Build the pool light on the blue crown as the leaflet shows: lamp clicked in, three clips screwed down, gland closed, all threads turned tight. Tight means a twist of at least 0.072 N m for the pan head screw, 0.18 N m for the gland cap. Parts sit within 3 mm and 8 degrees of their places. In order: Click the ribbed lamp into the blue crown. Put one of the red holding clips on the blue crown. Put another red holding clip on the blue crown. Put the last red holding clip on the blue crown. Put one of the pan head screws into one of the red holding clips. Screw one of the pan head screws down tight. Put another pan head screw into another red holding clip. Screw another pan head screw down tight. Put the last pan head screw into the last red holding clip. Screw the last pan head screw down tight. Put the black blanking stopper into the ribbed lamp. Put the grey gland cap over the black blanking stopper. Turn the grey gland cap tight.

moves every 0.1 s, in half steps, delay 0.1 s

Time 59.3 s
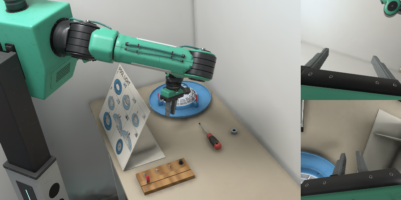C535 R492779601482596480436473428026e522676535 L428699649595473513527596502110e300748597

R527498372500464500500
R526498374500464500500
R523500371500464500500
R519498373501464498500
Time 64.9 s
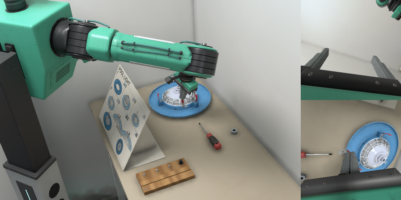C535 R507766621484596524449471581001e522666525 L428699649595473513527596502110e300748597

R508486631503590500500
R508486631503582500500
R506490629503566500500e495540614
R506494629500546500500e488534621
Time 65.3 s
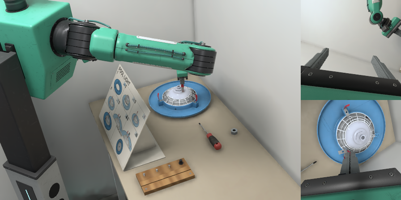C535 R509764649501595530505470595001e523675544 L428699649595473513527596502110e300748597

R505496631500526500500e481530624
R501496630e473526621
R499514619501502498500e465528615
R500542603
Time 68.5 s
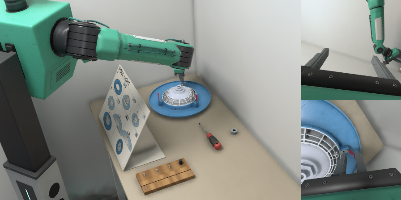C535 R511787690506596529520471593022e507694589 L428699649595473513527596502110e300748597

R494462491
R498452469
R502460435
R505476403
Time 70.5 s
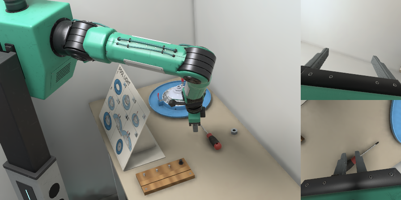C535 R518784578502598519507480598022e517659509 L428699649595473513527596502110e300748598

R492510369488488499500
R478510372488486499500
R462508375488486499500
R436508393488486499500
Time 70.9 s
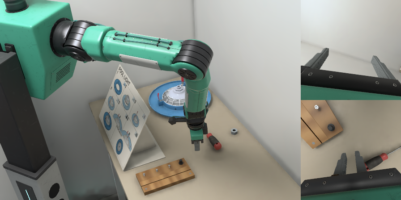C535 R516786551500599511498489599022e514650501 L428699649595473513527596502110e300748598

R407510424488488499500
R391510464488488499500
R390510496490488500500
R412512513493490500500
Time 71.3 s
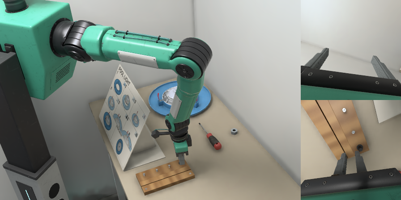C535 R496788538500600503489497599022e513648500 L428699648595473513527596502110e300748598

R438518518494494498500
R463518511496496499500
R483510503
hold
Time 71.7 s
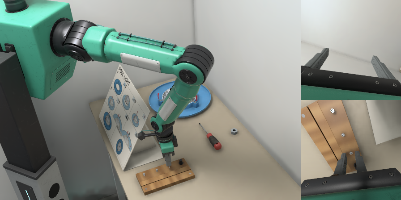C535 R485792541500600500484500599022e515656504 L428699649595473513527596502110e300748598

hold
hold
R499508502
R499516502
R500520500
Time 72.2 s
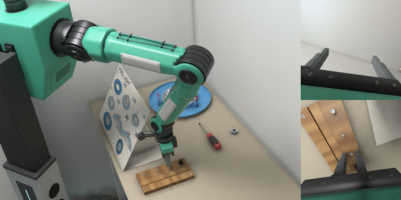C535 R485792541500600500484500599022e515657504 L428699649595473513527596502110e300748598

R498516499
R498508499
R497502500
hold
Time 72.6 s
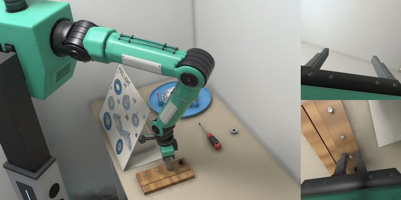C535 R485796541500600500484500599022e515660506 L428699649595473513527596502110e300748598

hold
R498498499501500498478
hold
hold
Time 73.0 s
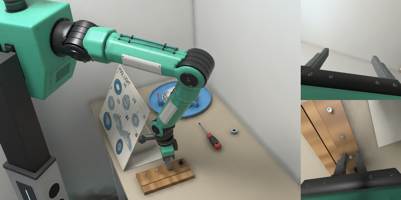C535 R485796541500600500484500599015e515660506 L428699649595473513527596502110e300748598

hold
R498494499
R498470499
R505446493
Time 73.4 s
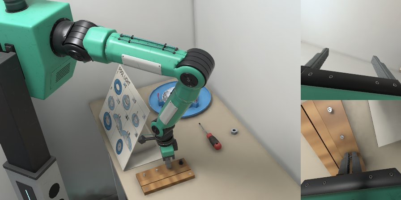C535 R485796541501600500484500599007e515660506 L428699649595473513527596502110e300748598

R538444478
R572456468
R597470495500500503500
R600482539
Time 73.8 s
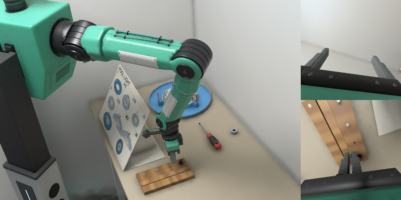C535 R493786537501600500484500599007e513648500 L428699649595473513527596502110e300748598

R581486582
R556486608
R534484622500504500500
R521484625501512498500
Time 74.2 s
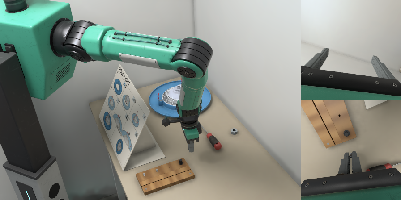C535 R511783551499600500484500599007e514649501 L428699649595473513527596502110e300748598

R514486625501522498500
R510486627500530500500
R509486629500536500500
R507486628501540498500e518556572
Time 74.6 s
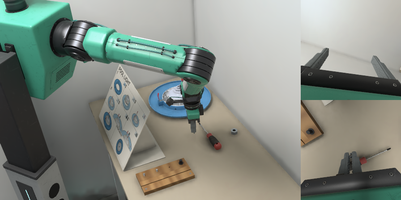C535 R515780578499600500499500600007e517661510 L428699649595473513527596502110e300748598

R507484628501540498500
R507484628501540498500
R506486627500542500500
R506486627500542500500
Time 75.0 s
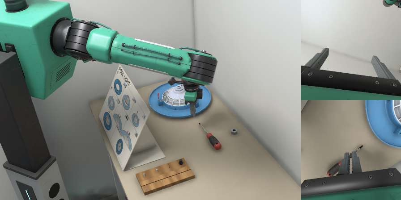C535 R518778606500600500528500596007e521673526 L428699649595473513527596502110e300748598

R507484628501542498500
R507486628501540498500e495540604
R507494615501538498500e491532602
R506506602501534498500
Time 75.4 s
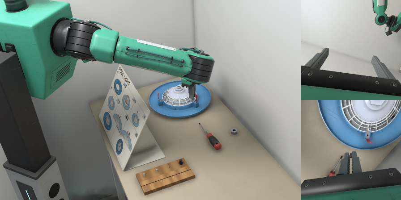C535 R520775633500600500555500583007e520684547 L428699649595473513527596502110e300748597

R502528563501520498500
R500540524
R497530500
R499510494
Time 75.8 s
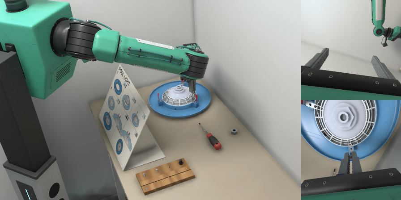C535 R521781648500600500568500573007e517690561 L428699649595473513527596502110e300748597

hold
R498498499500500500500
R497500500
R498514499
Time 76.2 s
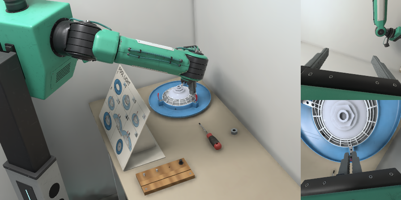C535 R521782647500600500568500573007e517691561 L428699648595473513527596502110e300748597

R501528496
R501532496
R500524497
R498514499
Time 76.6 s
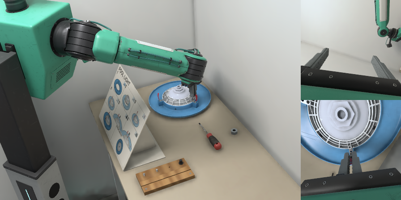C535 R521787647500600500568500573007e516693562 L428699649595473513527596502110e300748597

hold
hold
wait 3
R496496499
hold
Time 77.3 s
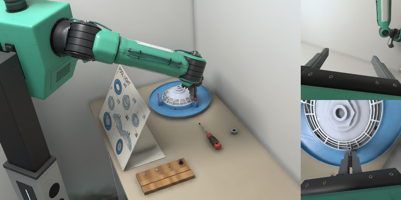C535 R522789647500600500568500573007e515694562 L428699649595473513527596502110e300748597

hold
R498496499
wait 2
R498500499
R500502497
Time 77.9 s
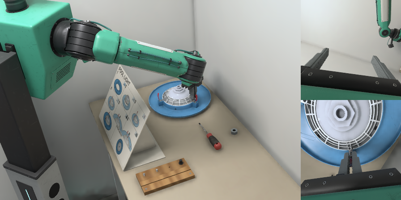C535 R521789647500600500568500573007e515694562 L428699649595473513527596502110e300748597

R501504496
R501506496
R500506497
R496506499
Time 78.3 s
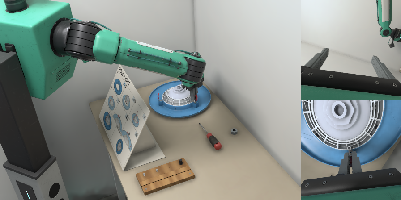C535 R522790646500600500568500573007e515694562 L428699649595473513527596502110e300748597

hold
hold
hold
R494496501
R493488503
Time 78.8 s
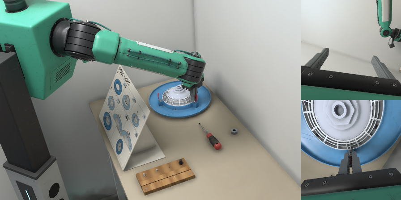C535 R522790646500600500568500573007e515694563 L428699648595473513527596502110e301748597

hold
R496490499
hold
hold
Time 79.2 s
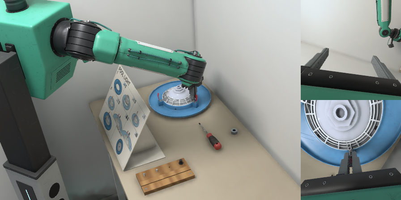C535 R521789647500600500568500573007e515694562 L428699649595473513527596502110e301748597

R498500499
R498504499
R500506497
R500506497
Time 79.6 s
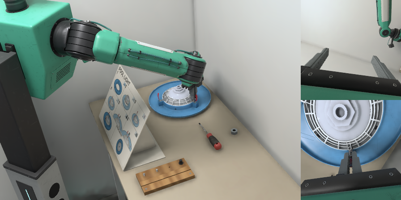C535 R522790647500600500568500573007e515694562 L428699649595473513527596502110e300748597

R500506497
R498506499
hold
hold
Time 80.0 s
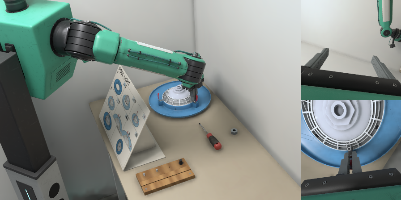C535 R522791646500600500568500573007e515695563 L428699649595473513527596502110e300748597

hold
R497500498500488500500e501494506
R497502498500476500500
R497502498500468500500
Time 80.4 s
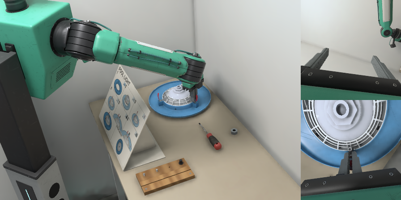C535 R522792646500600501564500577007e515695563 L428699649595473513527596502110e300748597

R497504498498468499500
R498504499500468500500
R498502499500468500500
R497502498501470498500
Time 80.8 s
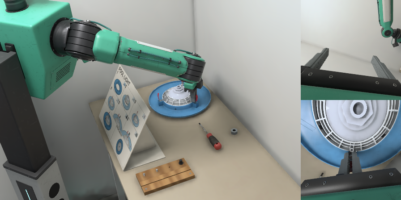C535 R522793646499600500544500590007e515694563 L428699649595473513527596502110e300748597

R496502499501472498500
R496500499500482500500
R496500499500498500500
R497502500500532500500
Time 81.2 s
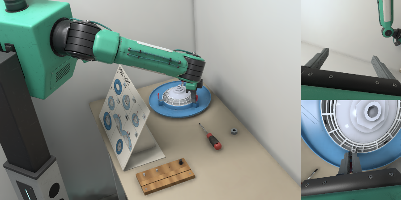C535 R522794646500600501529499596007e515694563 L428699648595473513527596502110e300748597

R497500500500566500500e497506505
R497500500500584500500
R499500502500588500500
R499500502500586500500
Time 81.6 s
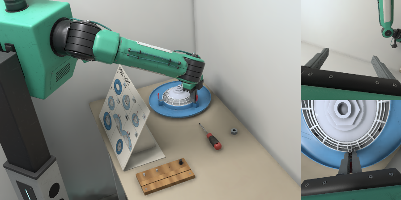C535 R522794646500600500569500572007e514695563 L428699649595473513527596502110e300748597

R497500500502580501500e496508502
R497500500500552500500
R497500500500520500500
hold
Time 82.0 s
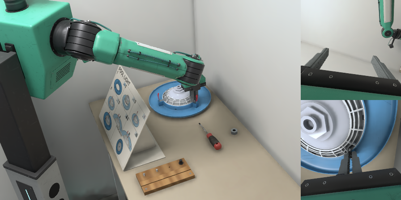C535 R522794647500600500594500534007e514697563 L428699649595473513527596502110e300748597

hold
R496500499500490500510
R496500499500474500506
R494500498500438500500
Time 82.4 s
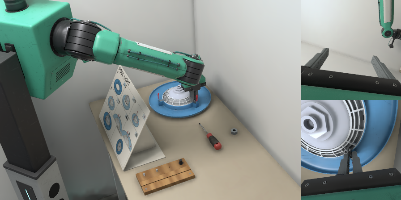C535 R522794647500600500592500539017e513697563 L428699649595473513527596502110e300748597

R496496499500404500500
R494494498500386500500e507486507
R494494498500392500500
R495502497499432502500
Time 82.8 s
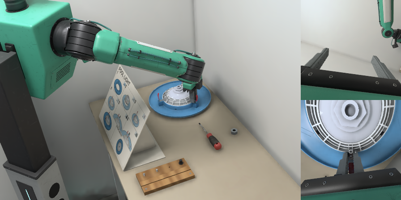C535 R521794646500600500547500588013e514695564 L428699649595473513527596502110e300748597

R497508498500474500500
R497506500500496500500
R497502500
hold
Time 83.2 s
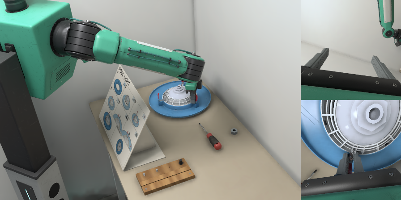C535 R521795646500600500528500596013e514695564 L428699648595473513527596502110e300748597

hold
R498496499
R497490498
hold
R497492498
